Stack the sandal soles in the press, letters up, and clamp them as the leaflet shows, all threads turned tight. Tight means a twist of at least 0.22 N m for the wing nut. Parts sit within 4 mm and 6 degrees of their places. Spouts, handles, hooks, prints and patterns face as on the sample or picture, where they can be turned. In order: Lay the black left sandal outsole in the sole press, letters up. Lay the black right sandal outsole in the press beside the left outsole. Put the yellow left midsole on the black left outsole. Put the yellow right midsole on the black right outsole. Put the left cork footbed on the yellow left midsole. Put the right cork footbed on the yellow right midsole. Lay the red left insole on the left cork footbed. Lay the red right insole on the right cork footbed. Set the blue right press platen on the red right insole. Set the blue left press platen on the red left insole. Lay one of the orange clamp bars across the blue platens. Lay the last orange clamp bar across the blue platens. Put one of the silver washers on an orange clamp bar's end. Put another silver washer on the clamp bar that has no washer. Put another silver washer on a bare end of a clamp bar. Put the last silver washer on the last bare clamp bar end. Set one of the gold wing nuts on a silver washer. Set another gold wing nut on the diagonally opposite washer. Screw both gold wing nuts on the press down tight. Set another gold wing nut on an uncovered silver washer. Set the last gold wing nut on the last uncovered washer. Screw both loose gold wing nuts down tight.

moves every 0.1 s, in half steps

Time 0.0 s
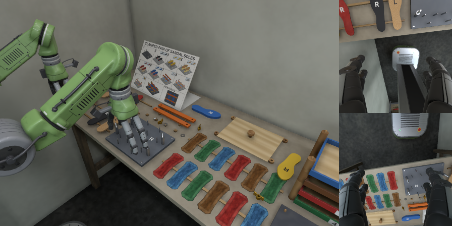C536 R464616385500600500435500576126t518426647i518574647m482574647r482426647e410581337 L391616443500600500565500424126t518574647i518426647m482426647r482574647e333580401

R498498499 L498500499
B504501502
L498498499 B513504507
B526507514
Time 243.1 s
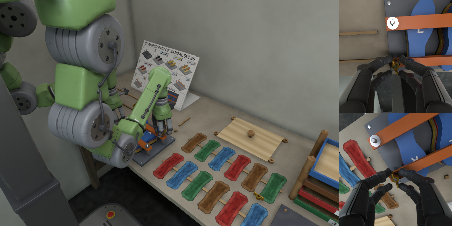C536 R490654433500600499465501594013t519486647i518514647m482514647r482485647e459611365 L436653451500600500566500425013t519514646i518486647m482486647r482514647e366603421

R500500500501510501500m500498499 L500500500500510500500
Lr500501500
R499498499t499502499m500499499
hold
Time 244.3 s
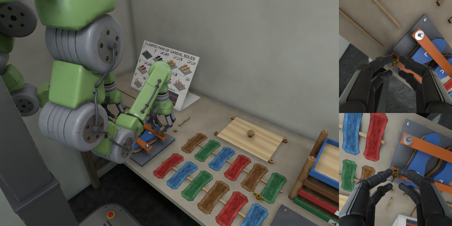C536 R490649432500600500403500525012t518486647i518514647m482514647r482485647e459606365 L436648451501600500599499511012t519514646i518487646m482486647r482515647e367605422

R500500500500380500500 L499500499499380501500
R499498499501380499500 L499500499499380501500
R499498499501380499500 L500500500501380501500
R499500499500380500500 L500498500501382501500
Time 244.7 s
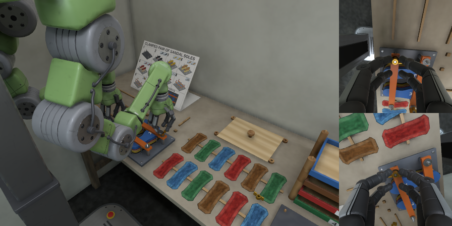C536 R490648433500600500420500440013t518486647i518514647m482514647r482485647e458602364 L436648451500600500553500585013t519514646i518486646m482486647r482515647e368608422

R499500499500380500500 L500498500500382500500
R499500499500380500500 L499500499500380500500
R499500499500380500500 L499500499499380501500
R500502500500382500500e499470496 L499504499499380501500
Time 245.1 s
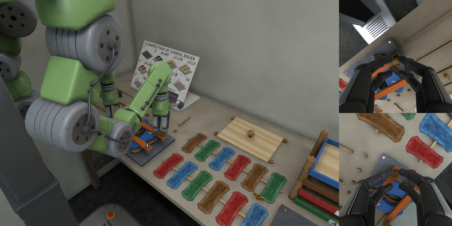C536 R490649433500600500497500400013t518486647i518514647m482514647r482485647e458598364 L436648451500600500468500595013t519514646i518486646m482486647r482515647e369612422

R500506500500380500500 L499510499500380500500
R499514499500434500500 L499516499500434500500
R499524499501528499500 L500524500500530500500
R499524499501596499500 L500524500500596500500
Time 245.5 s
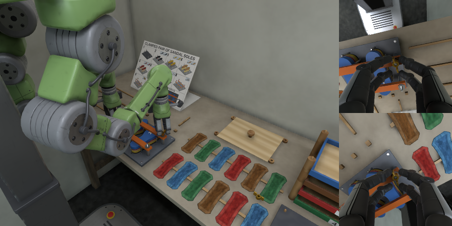C536 R489653433500600500515500401013t518485647i518514647m482515647r482485647e458596363 L436653451500600500452500588014t519514646i518485647m482486647r482516647e369615422

R500512500500618500500 L500512497500618500500r500499500
R500502500500620500500 L499502499500620500500
R499500499500620500500 L497500500500620500500
R499500499500620500500m500498499 L499500499501620499500i500503500r500497499
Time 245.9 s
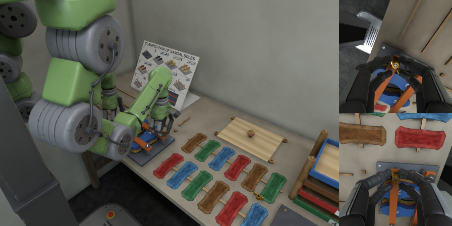C536 R490653433500600500432500427014t518484647i518514647m482516647r482485647e458601363 L436653450500600500538500592015t519514646i518483647m482486647r482516647e368613422

R499500499500620500500 L500500500501620499500
R499500499500620500500t500502499m500498499 L500500500500618500500i500505499
R499500499500620500500m500498499 L499500501500618500500
R500500500500620500500t500503499m500498499 L499500501499620499500i500506498
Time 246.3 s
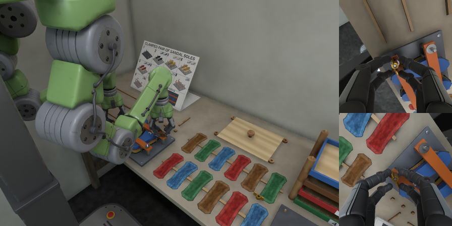C536 R490654432500600500400500507014t518484647i518514647m482515647r482485647e458605364 L436654451500600500596500529015t519514646i518483647m482486647r482515647e367610422

R500500500500620500500 L500500500499620499500
R499500499500620500500t500503499 L500498500501620499500i500506498
R499500499500620500500m500498500 L500498500501620499500
R500500500500620500500t500503499 L499500499500620500500
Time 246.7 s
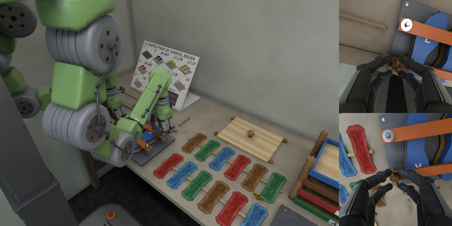C536 R490654432500600500443500582013t518485647i518514647m482515646r482485647e458609364 L436654451500600500582500443013t519514646i518485647m482486647r482514646e367607421

R500500500500620500500 L500500497500620500500
R499488499500566500500 L500488497
R499470499500472500500 L499470499499472499500
R499468499500404500500m500498499 L499466499499404499500
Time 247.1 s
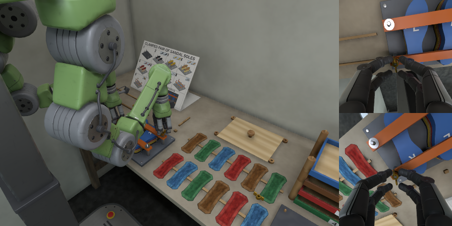C536 R490650433500600500459500591011t518487646i518514647m482514647r482485647e459609365 L436650451500600499571499429010t519514646i518488646m482486647r482514646e366604421

R499482499500382500500t500501500m500499500 L499482499500382500500i500501500
R500494500500380500500t500499501m500501500 L500496497501380501500i500498501r500501500
R500500500500380500500t500498501 L501500499501380501500i500497501
R500500500500380500500 L500500500500380500500i500497501
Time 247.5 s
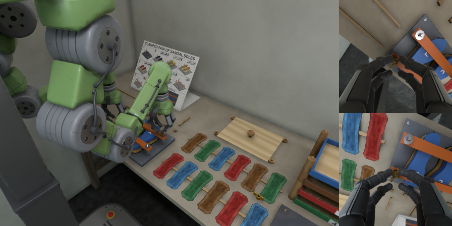C536 R490649433500600500403500524012t518486647i518514647m482514646r482485647e459605365 L436649451500600500599500511011t519514646i518487646m482486647r482514646e368607422

R499500499500382500500 L500500500500380500500
R499498499500382500500 L499500499499382501500
R499500499500380500500 L499500499499380501500
R499500499500380500500e497468494 L499500499500380500500
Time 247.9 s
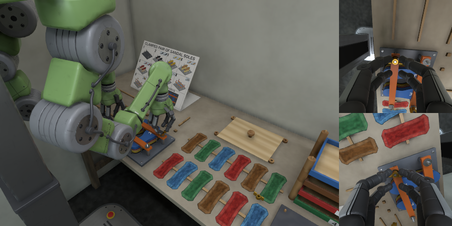C536 R490649433500600500420500440013t518486647i518514647m482514646r482485647e458601364 L436649451500600500553500585013t519514646i518486647m482486647r482514646e369611422

R501498499501380499500 L499500499500382500500
R499498499501380499500 L500500500500382500500
R499500499500380500500 L500500500500380500500
R499502499500380500500 L499502499500380500500
